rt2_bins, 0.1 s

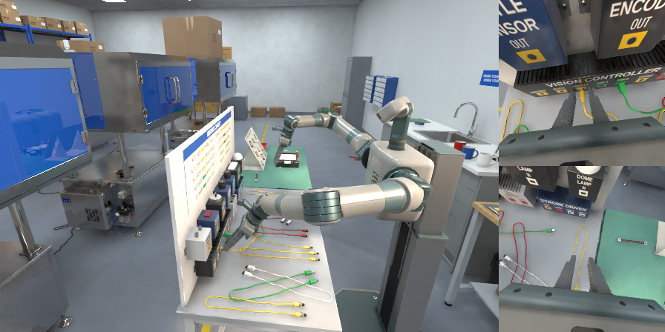R 570 -444 1054, 32 0 -95, 5 -100 1, 30. L 750 228 898, 62 0 -79, 0 -100 -1, 30. Base. Camera 544 1177 1623, 11 -93 -35, -99 -12 0

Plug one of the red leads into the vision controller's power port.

0 125 128 123 122 136 151 196 120 124 132 136 134 117 195 128 128 128
